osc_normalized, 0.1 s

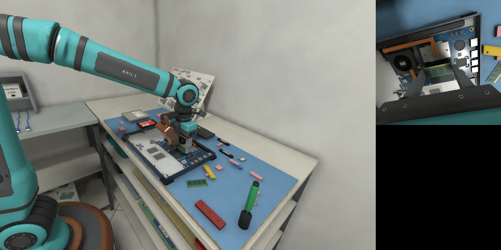R 611 -75 51, -1 0 -100, 19 -98 0, 67. Camera 328 -593 431, 46 78 -43, 87 -49 5

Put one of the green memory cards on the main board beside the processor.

[0.000, -0.001, -0.018, 0.000, 0.000, 0.000, -0.14]
